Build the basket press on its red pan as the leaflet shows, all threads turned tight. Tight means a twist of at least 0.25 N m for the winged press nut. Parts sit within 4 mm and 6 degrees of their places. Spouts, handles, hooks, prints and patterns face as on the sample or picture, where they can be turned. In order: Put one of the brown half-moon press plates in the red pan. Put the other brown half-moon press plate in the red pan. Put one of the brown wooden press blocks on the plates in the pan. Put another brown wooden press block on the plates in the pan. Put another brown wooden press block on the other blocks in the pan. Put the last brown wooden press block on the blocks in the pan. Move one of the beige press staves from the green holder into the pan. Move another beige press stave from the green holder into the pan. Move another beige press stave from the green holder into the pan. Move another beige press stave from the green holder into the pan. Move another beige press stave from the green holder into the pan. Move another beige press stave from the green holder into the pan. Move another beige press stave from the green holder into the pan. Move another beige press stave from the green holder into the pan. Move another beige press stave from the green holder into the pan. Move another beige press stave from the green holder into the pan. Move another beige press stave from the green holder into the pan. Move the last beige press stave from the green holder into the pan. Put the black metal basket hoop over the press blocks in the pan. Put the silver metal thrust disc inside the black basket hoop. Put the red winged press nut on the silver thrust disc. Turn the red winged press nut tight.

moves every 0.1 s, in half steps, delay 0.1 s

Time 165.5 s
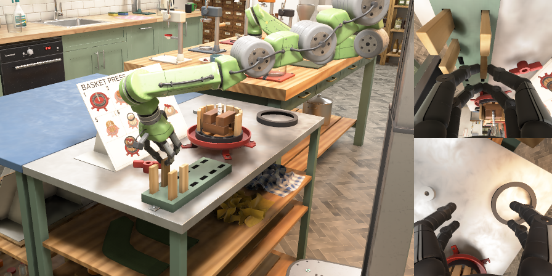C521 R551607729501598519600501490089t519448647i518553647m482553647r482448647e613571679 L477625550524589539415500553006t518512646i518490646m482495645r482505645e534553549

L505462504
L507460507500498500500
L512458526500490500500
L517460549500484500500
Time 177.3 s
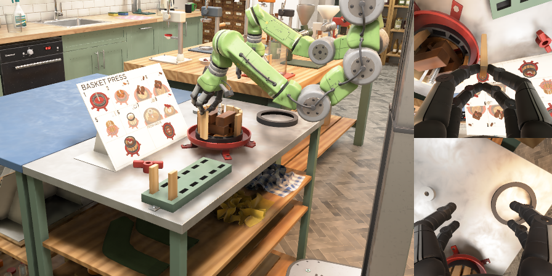C521 R551607729501598519600501490089t519448647i518553647m482553647r482448647e613571679 L501609616469589533426499433006t518512646i518489646m482495646r482505646e584592577

L514508564503468501500
L511508552501474502500
L509508532500482500500
hold
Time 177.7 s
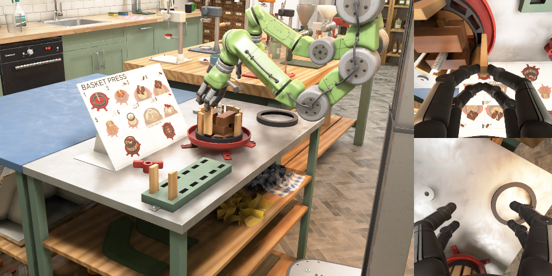C521 R551607730501598519600501490089t519448647i518553647m482553647r482448647e613571679 L504611631462589524446499416006t518512646i518489646m482495646r482505646e586594583

L503500501503500501500
L501498497
hold
hold
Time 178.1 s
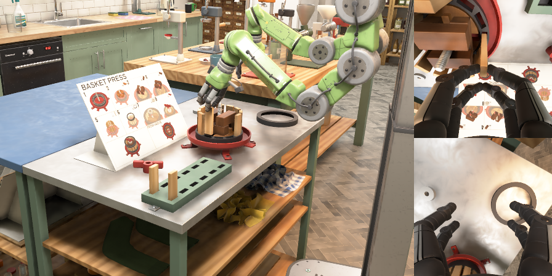C521 R551607730501598519600501490089t519448647i518553647m482553647r482448647e613571679 L504612632461589524447500415006t518512646i518489646m482495646r482505646e586594583

hold
hold
L501498497
hold
L501500497
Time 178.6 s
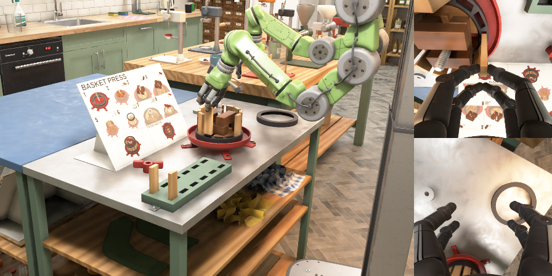C521 R551607730501598519600501490089t519448647i518553647m482553647r482448647e613571679 L503612631461589525447500415006t518512646i518489646m482495646r482505646e586594583

hold
hold
L502504499500496500500
L502510499500494500500
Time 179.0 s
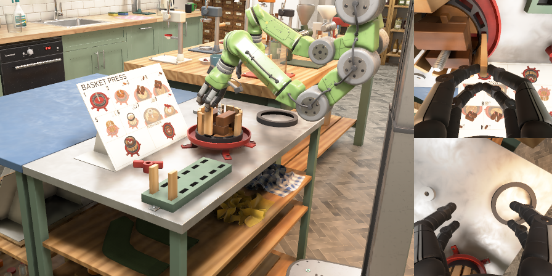C521 R551607730501598519600501490089t519448647i518553647m482553647r482448647e613571679 L503612631461589524447500415006t518512646i518489646m482495646r482505646e586594583

L502512499
L502512499
L502516499
L503522498
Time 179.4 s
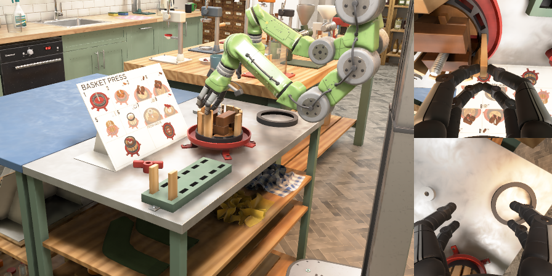C521 R552607730501598519600501490089t519448647i518553647m482553647r482448647e613571679 L503615631461589524449500414006t518512646i518489646m482495646r482505646e587595582

L503524498
L502520499
L502510499
hold
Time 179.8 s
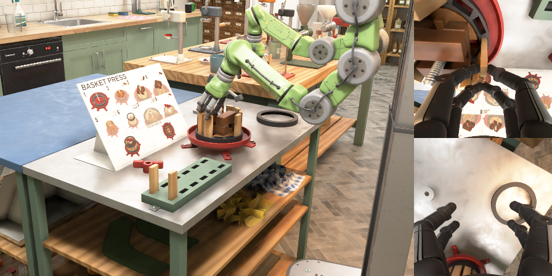C521 R552607730501598519600501490089t519448647i518553647m482553647r482448647e613571679 L503620631461589524449500414006t518512646i518489646m482495646r482505646e589596581

hold
hold
L501502497t500488494i500517492m500518490r500482490
L500502496t500496498i500506498m500507497r500494497
Lt500501500i500499500m500499500r500501500
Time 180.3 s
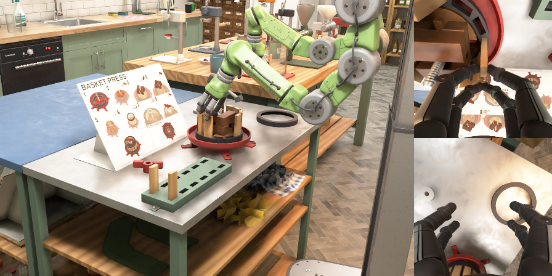C521 R552607730501598519600501490089t519448647i518553647m482553647r482448647e613571679 L503620631461589524449500414007t518512646i518489646m482495646r482506646e589596581

L501500497t500501500i500499500
L502486499t500501500i500498500m500498500r500501500
L500468496499498498500t500502500i500498500m500498500r500501500
L494460480500490500500t500506500i500495500m500493500r500506500
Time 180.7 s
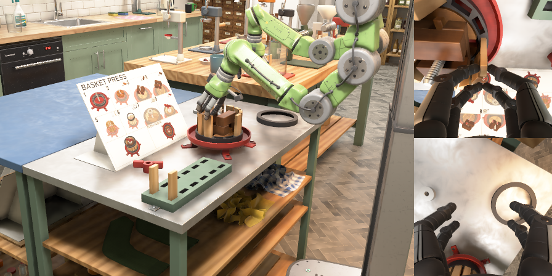C521 R551607730501598519600501490089t519448647i518553647m482553647r482448647e613571679 L503617631461589523449500414012t518514646i518487646m482493646r482508647e588595582

L487466461500482500500i500495500m500490500r500510500
L482476441500474500500t500503500i500497500
L475484426500466500500t500499500
L470492419498462501500
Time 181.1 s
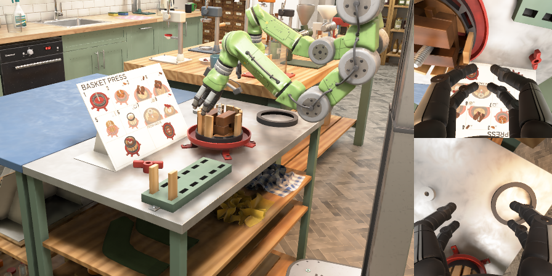C521 R552607730501598519600501490089t519448647i518553647m482553647r482448647e613571679 L499611619457589516466501406021t518519646i518482646m482483646r482517647e586594581

L470496419498462501500t500499500
L471498421500464500500m500499500
L471500421500464500500
L470502419498462501500
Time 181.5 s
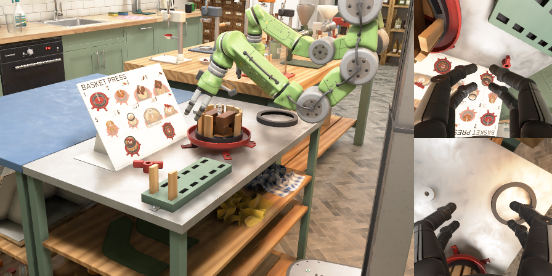C521 R551607730501598519600501490089t519448647i518553647m482553647r482448647e613571679 L492611602455589504493501400020t518518646i518482646m482482646r482518647e584594578

L471502421498462501500
L473504420500462500500
L471504421500462500500
L470504419498464501500
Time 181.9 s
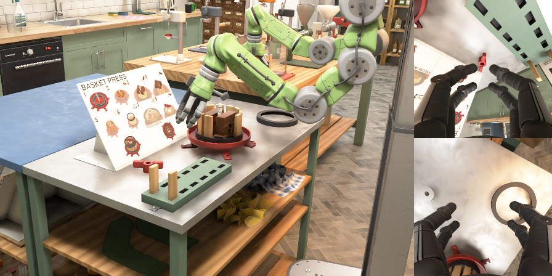C521 R552607729501598519600501490089t519448647i518553647m482553647r482448647e613571679 L485612584456589491521501402020t518518646i518482646m482482646r482518647e580593576

L470504419498464501500
L471504421500462500500
L471504421500462500500
L471506421498464501500
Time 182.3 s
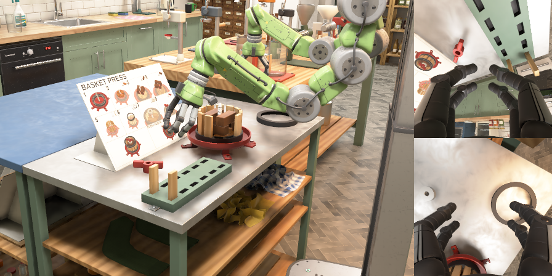C521 R551607729501598519600501490089t519448647i518553647m482553647r482448647e613571679 L479613566460589479547501412020t518518646i518482646m482482646r482518647e573591574

L471508421498464501500
L471508421500464500500
L471510421500462500500
L469514420498462501500
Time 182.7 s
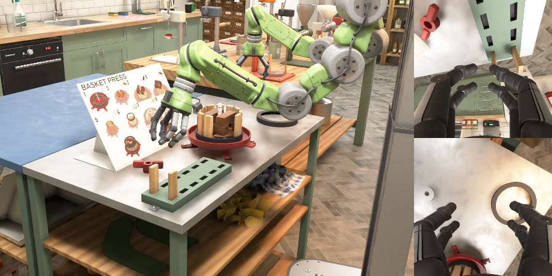C521 R551607729501598519600501490089t519448647i518553647m482553647r482448647e613571679 L473615551466589470567500425020t518518646i518482646m482482646r482518647e567589571

L471518424498464501500
L477524437500470500500
L483530451500478500500
L493532474498488501500
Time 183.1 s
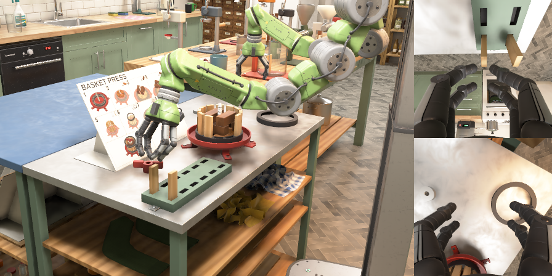C521 R551607729501598519600501490089t519448647i518553647m482553647r482448647e613571679 L467620536475590463583500444020t518518646i518482646m482482646r482518647e558585567

L499530491t500498500i500502500m500502500r500497500
L503520501t500496500i500504500m500504500r500495500
L504510502i500504500m500504500r500495500
Lt500496500i500504500m500504500r500495500
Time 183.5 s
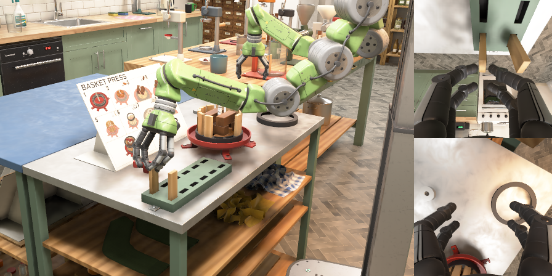C521 R551607729501598519600501490089t519448647i518553647m482553647r482448647e613571679 L466626533476589461585500447015t518515646i518485646m482484646r482515647e557585566

Lt500496500i500504500m500504500r500495500
L500498500t500496500i500504500m500504500r500495500
Lt500501500i500499500m500505500r500495500
Lm500505500r500495500
